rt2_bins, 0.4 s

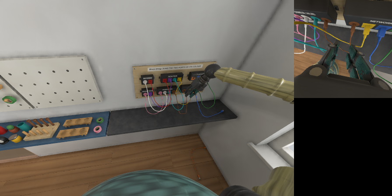R 698 -419 956, 27 25 -93, -6 -96 -28, 29. Base. Camera 134 -12 1432, 76 -10 -65, -13 -99 0

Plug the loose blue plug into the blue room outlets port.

0 145 167 122 177 110 128 188 128 128 128
